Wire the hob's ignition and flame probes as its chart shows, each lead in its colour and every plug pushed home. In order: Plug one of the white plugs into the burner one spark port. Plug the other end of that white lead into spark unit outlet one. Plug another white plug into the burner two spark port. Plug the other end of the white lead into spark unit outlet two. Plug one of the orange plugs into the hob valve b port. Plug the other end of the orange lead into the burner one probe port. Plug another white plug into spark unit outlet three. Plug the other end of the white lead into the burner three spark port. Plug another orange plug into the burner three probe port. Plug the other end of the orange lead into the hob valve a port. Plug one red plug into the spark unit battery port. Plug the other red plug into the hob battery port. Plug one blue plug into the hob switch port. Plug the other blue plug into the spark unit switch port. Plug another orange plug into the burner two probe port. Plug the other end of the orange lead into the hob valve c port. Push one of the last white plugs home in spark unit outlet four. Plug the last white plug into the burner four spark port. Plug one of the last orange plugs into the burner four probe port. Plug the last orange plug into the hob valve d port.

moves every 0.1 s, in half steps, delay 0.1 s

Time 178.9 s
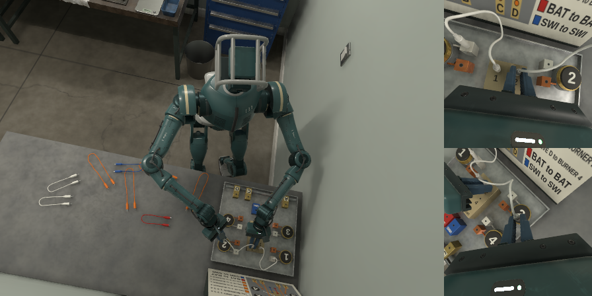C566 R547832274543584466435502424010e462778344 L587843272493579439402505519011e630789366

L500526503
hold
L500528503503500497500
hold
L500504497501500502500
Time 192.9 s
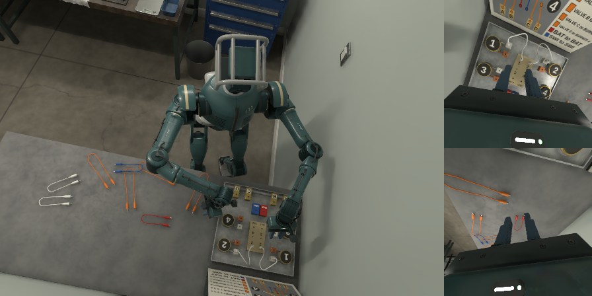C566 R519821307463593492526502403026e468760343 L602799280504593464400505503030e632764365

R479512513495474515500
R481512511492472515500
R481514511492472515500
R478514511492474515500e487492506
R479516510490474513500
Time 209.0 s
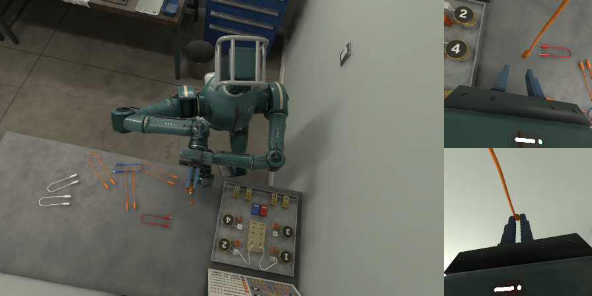C566 R504724300488499401599499488010e437735372 L516824326488578438404506527034e595777359

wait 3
L497502497
L493504492502498499500
L488504489
L485504486504500499503
L485504479e481496503
L485502473502500499495
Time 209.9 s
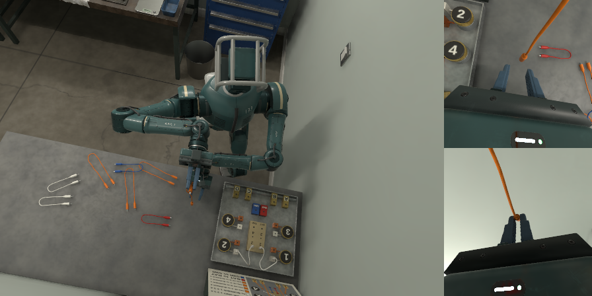C566 R504723300488499401599499488010e437735372 L514825324489579439404507527037e592778359

L491502474500500500500
L495502478
L497500481
L498500489
hold
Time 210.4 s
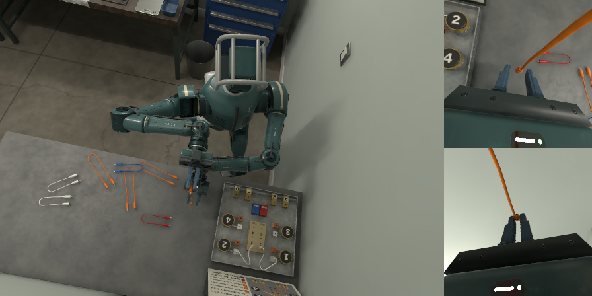C566 R504724300488499401599499488010e436734372 L511825317489579440404507527032e588777360

hold
hold
L502500499500500500468
hold
hold
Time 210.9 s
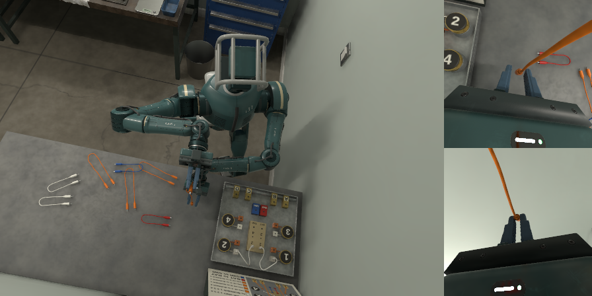C566 R504723300488499401599499488010e436734372 L511825317489579440404507527022e588778360

hold
hold
hold
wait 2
R493504501504504499500 L504496499
R487510503507508499500 L509492498500498500500
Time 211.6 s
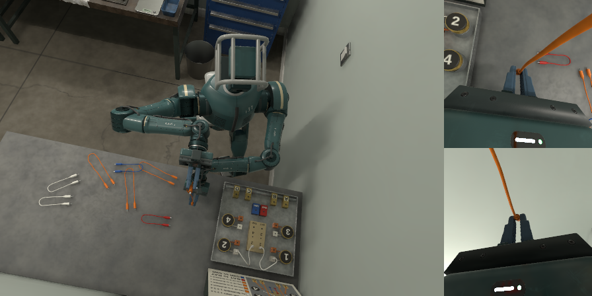C566 R504723300488499401599499488010e436734372 L511825317489579440404507527011e589778360

R481514506510512499500 L515490495500496500500
R475520505514516498500 L522488495500496500500
R471524506519520494500 L529484494502496499500
R468528509522524495500 L532480491502494499500
R468530509523526493500 L533480490503494500500
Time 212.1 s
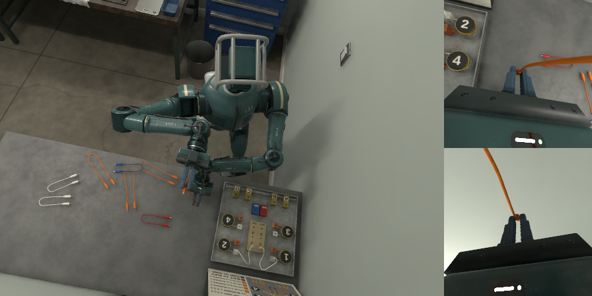C566 R498729302476511404597499475010e437733372 L516822316491579440403507524011e593776359

R471532509522524492500 L533480490503494500500
R475532511522524492500e515486503 L533482490e527482498
R478530511522524492500e516476510 L533484490500496500500
R481528511521524490500e516474510 L536482490500494500500
R481532511519524489500e515478505 L535482488502494499500
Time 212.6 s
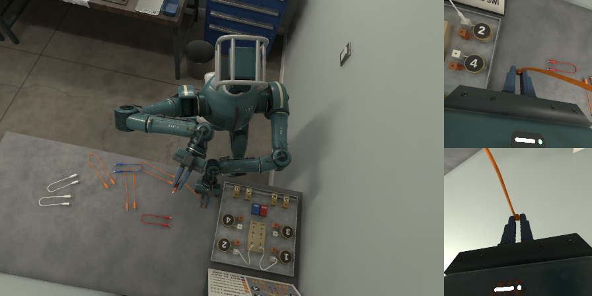C566 R489738305456533416589500453010e441729372 L525817313494580441402506519011e600772358

R484532512519526486500e515480505 L534484487502494499500
R486532512519526486500e517478504 L535484488
R489532512518524487500e515480505 L535486488500496500500
R492532512518524484500e514482504 L536486487500494500500
R495532512517522483500e514484504 L535486488502496499500
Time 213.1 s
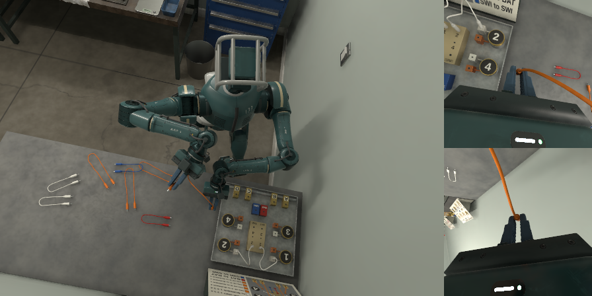C566 R485748309444553437575500434010e445723373 L535812310497581441401507515011e607770359

R495532512517524483500e512486505 L536486487502496499500
R496530514517524483500e514486504 L536488487501496502500
R499530514516524481500e511488504 L535488486501496502500
R500532513513524481500 L535488486
R505532512513524481500 L535488486500498500500
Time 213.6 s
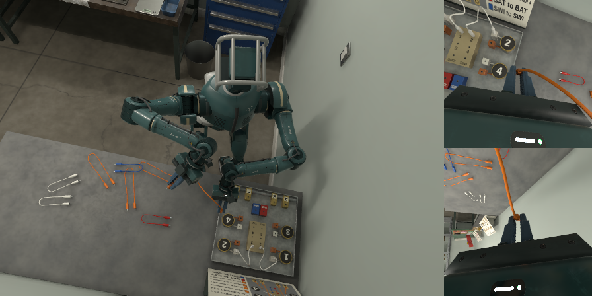C566 R484757314442571460558501418010e449720374 L545809307499581442401506511011e615768360

R508532512513522481500 L535490486500496500500
R510530512511522480500 L535490486502496499500
R513528512510524478500 L534490484
R516528513510524478500 L535490483500498500500
R520528511510524478500 L534490484500496500500
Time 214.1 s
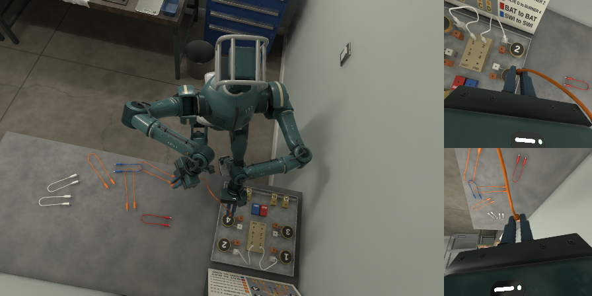C566 R487766318451585481538501408010e449723371 L555806303501582442401507508011e621767361

R525528510507524478500 L534490484
R526528509506522476500 L533490483500498500500
R526528509505522475500 L534492481500498500500
R529528509505524475500 L534492481500498500500
R532528509503524476500 L534490481500498500500
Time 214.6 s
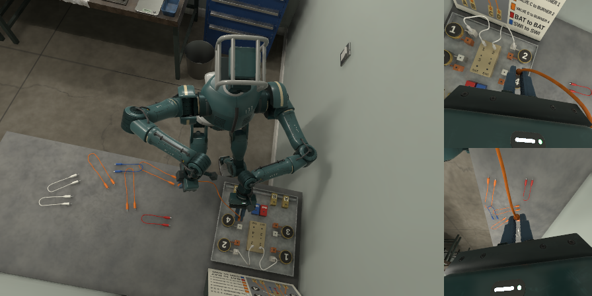C566 R494774321468595496517502401010e448727368 L564803298502582443400507506011e627767363

R536526508502524477500 L536490480500498500500
R538526510500524476500 L536492480500498500500
R539528509500522476500 L536494480500498500500e512492505
R541528507500522476500 L536494480500498500500
R543528508498524476500e487510500 L537492479500498500500
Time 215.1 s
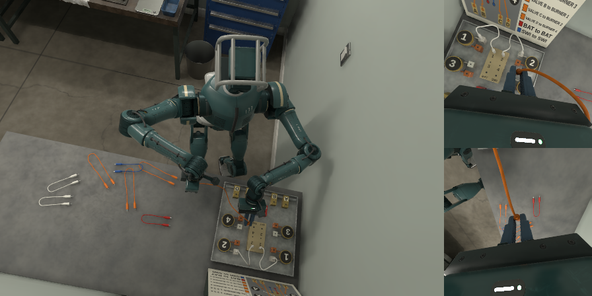C566 R505782324490599502495502400010e445731367 L574801293503582443400507504011e631766365

R546528508496524474500 L537492479501498502500
R548530506495522475500 L537494479500498500500
R549532505496522477500 L540496479500498500500
R555532506493524477500 L543494476500496500500
R562534507493524477500e502504496 L546494476
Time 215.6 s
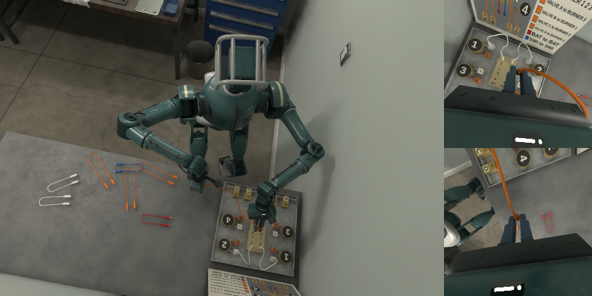C566 R519790325513599499473503404010e442735366 L584799287504582443400506502011e635765366

R567538508492522478500 L549494477500498500500
R572542507490522479500 L552496474500498500500
R575542507491520481500 L550500475500498500500
R579542509491518484500e547488475 L549500477
R584536509491514487500 L546500479500498500500
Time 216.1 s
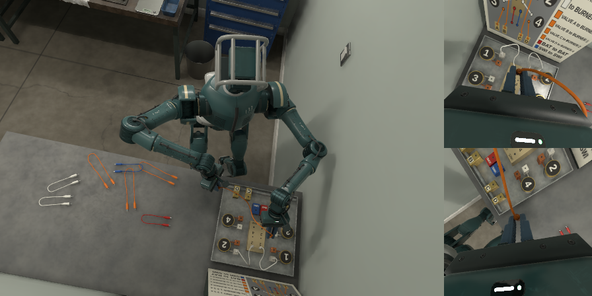C566 R538800326531594487453503412010e447735362 L597798280505582444400506500011e638766368

R583528508494510490500 L540502482500496500500
R585524506495510491500e579482472 L537502484
R587522507495508491500 L535504486
R589522505493508492500 L534504487
R588524504493508492500e592492481 L529504488500498500500
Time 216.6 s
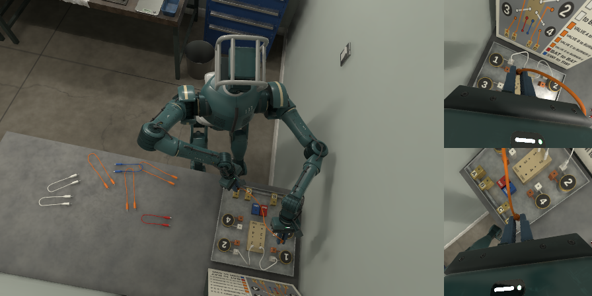C566 R561807328538590478444503417010e467731354 L609799275506582444400506498011e640767369

R588524504493506492500 L528504489
R586524505495506494500 L531506490
R588526504495506494500e593512494 L529506488499498498500
R586526502495506494500 L528506489
R582530503496506495500 L528506489e503496503
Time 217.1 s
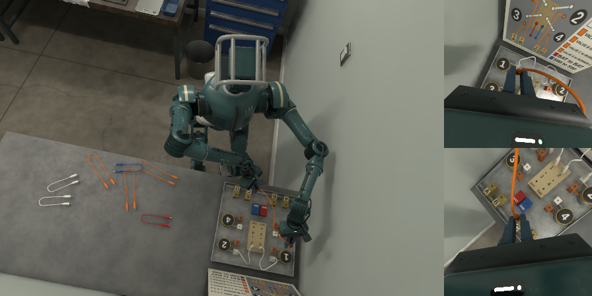C566 R586814329542586471439503421010e492732350 L617800272507582444400506497011e641768369

R577534500495508497500e584528502 L528508489
R575542499496508498500 L528508489
R573550496497506497500 L526512488
R560564490499506498500 L525522489
R546572486499506498500e547580491 L521526490
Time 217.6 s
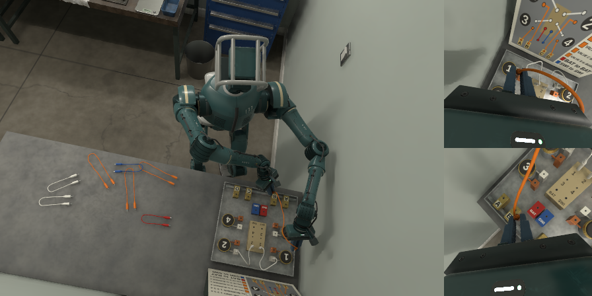C566 R607825330542584466434503425010e515741351 L625803269507582444400507497011e641768370

R532566485e525588483 L515526493
R521558485498502501500e512584487 L510526494
R511544488498502501500e505568490 L506522495
R506532492 L506514498
R503514495 L503504500
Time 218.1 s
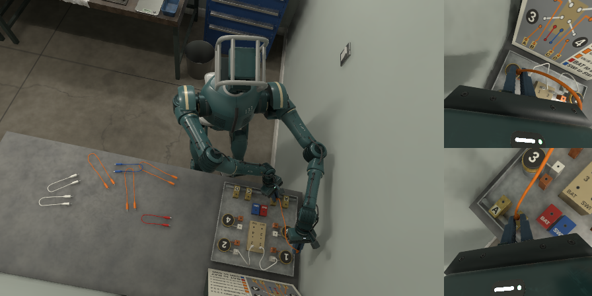C566 R616842327541584465431503427010e522763348 L629810267507582444400507497011e641772369

hold
R499500498500502500500
hold
hold
hold
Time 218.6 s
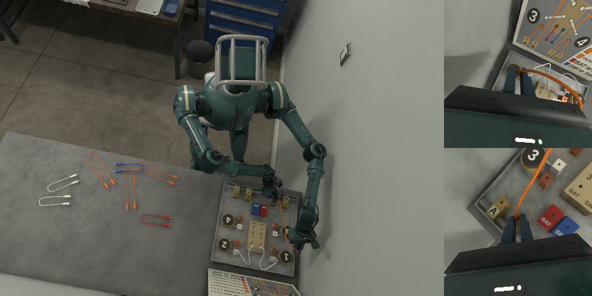C566 R616844326541584464431503428010e522765348 L629810267507582443400507497011e641772369

R500500500
hold
hold
hold
L500500500501500502500
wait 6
L498506501
L498514504
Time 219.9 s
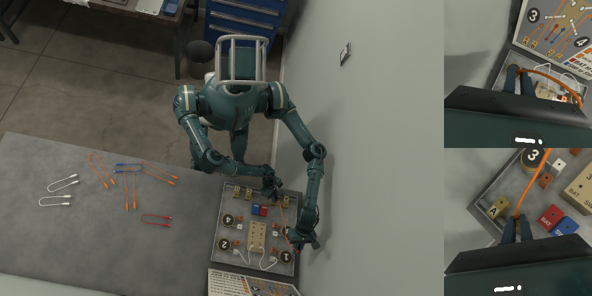C566 R616844326541584464431503428010e522765348 L629811267507582444400506497011e641772369

L501522507
L501528510
L499534511
L500538513500498500500
L499536511
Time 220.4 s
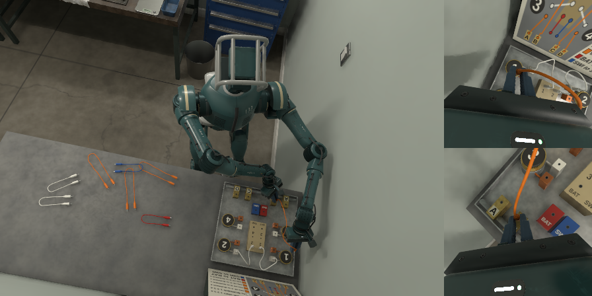C566 R616844326541584464431503428010e522765348 L629818269507582444400506497011e643775371

L499530511
L499522508
L500516506
hold
hold
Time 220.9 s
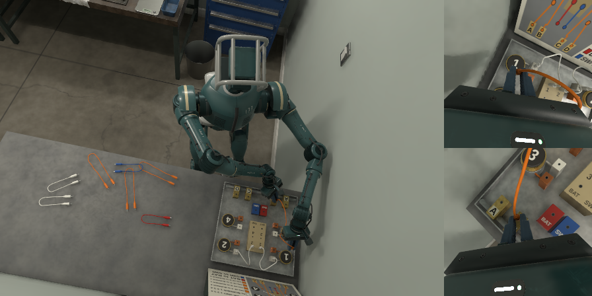C566 R616844326541584464431503428010e522765348 L628825272507582444400506496011e645779373

L500500500
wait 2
R500506500
R500512500
R500514500
R500514500
R501514502 L500500500
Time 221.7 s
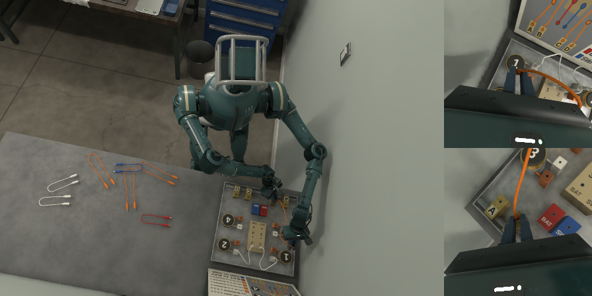C566 R616846326541584464431503428010e523766348 L628825272507582444400506496011e645779373

R500514500
R500514500
R500514500
R500516500
R500516500
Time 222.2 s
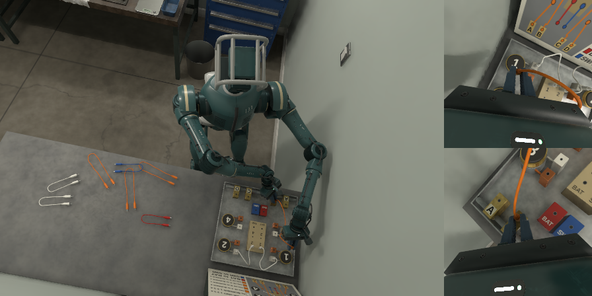C566 R616847326541583463431503428010e523767348 L628825272508582444400506496011e645779373

R500514500
R500514500
R500516500
R500518500
R500520500
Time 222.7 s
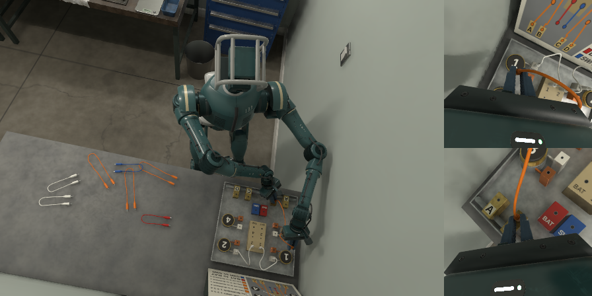C566 R616848326542583463431503428010e523768348 L628824272508582444400506496011e645779373

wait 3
R500522500
hold
hold
R500520500
hold
hold
R502512499
R502504499
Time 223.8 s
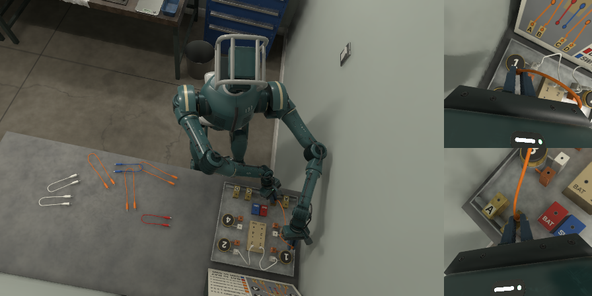C566 R616848326542583463431503428010e523768348 L628824272508582444400506496011e645779373

hold
hold
hold
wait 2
R500498500
R500496500
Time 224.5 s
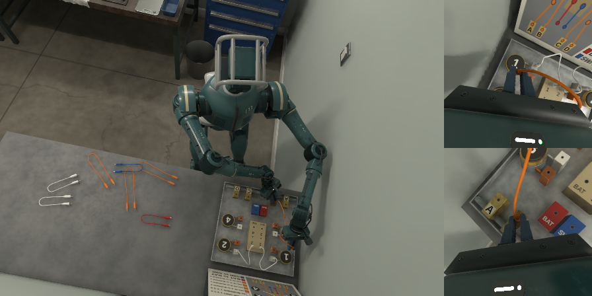C566 R616848326541584464431503428010e523768348 L628825272507582444400506496011e645779373

R500494500
hold
hold
hold
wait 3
R500498500499500498514
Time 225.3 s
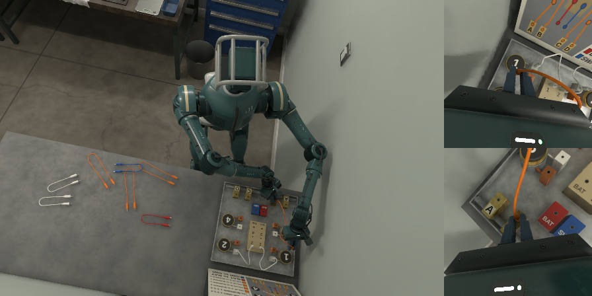C566 R616848326541584464431503428010e523768348 L629825272507582444400506496011e645779373

R500500500
R498504501
hold
hold
hold
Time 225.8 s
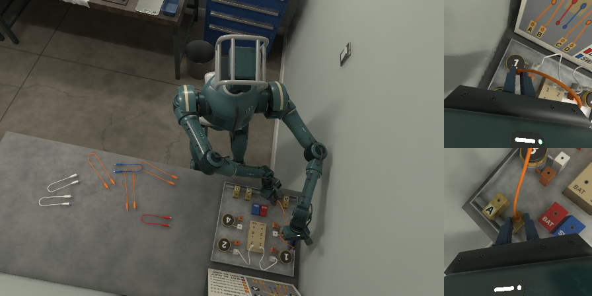C566 R616848326541584464431503428024e523768348 L628825272507582444400506496011e645779373

hold
R497494505
R495486510
R490476513
R486470517
R477462517
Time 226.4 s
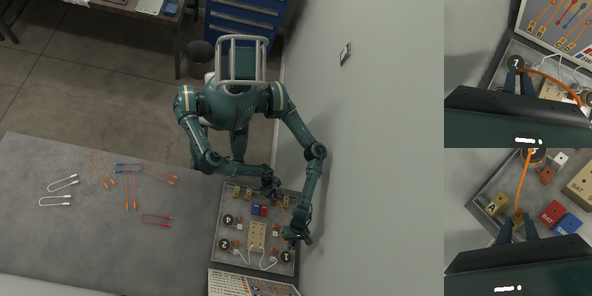C566 R615845328541584464431503428024e521766347 L628825272507582444400506496011e645779373

R471456512501498502504e474458494
R463456506 L500504500
R459458501501498502500 L500508500
R457460500503496503500 L497510500500502500500
R456462498501494504500 L497512500
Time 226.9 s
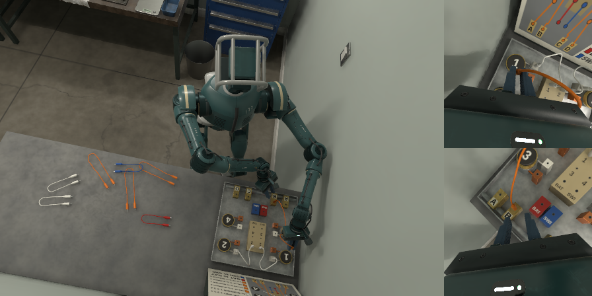C566 R606834330541584465432503427028e512756345 L628826272507582444400506496011e645779373

R454464495501494504500 L497514500500502500500
R452466494504494505500e448470498 L496514498500504500500
R451470489504492505500 L496516498
R451474486503492503500 L496518498500502500500
R450482482501492502500 L495518497500502500500
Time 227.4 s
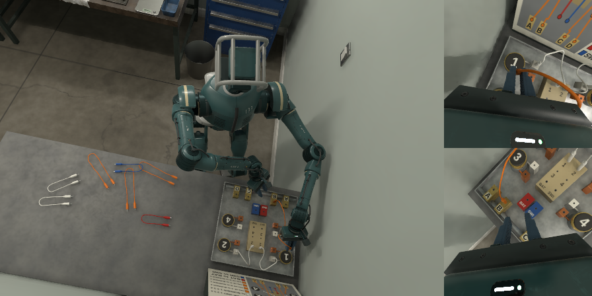C566 R593824329540586469436502423028e498748344 L628829271506582444400506499011e644781372

R451490474501492502500e448492500 L492518497500504500500
R457498463501494502500 L487514498
R466500455500496500500 L483510499500504500500
R471500448500496500500 L480508499
R474500446500496500500 L480508499500502500500
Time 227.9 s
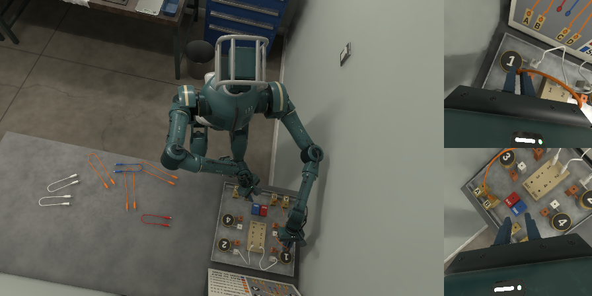C566 R581821321541587473441502419028e484747344 L625834270504582444400506502011e643784372

R477500446500496500500 L482508500
R479500445 L482508500500502500500
R479500445500496500500e487510498 L482508500
R480500446 L482508500
R481504445497496500500 L483508502
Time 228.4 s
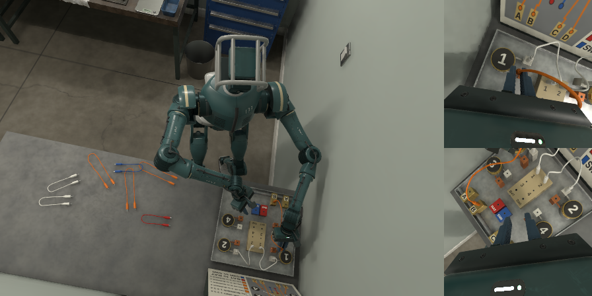C566 R575821306542587475445503417028e478751343 L619836270503582444400506503011e640785370

R484508445499496498500 L486510502
R488508449 L489510502
R490510458499498498500 L489508502
R495506470 L491506502
R495504478 L494506500
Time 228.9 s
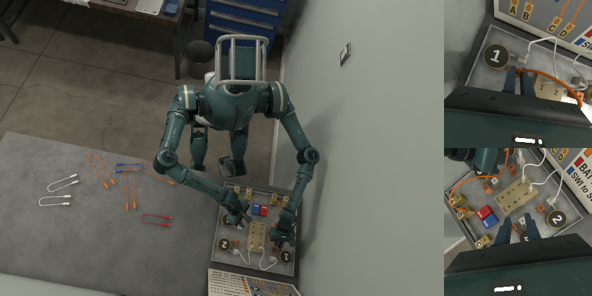C566 R571823292544586475447503415028e477758342 L616838271503582444400506503011e639786370

R498502489
L500500500
hold
hold
L502504499
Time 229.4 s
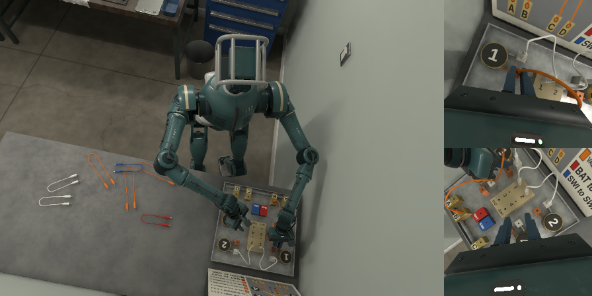C566 R571824289544586475447502415028e477759341 L615839271503582444400506503011e638786370

L502508499
hold
L499502498
hold
R500500500500498500500 L500500500
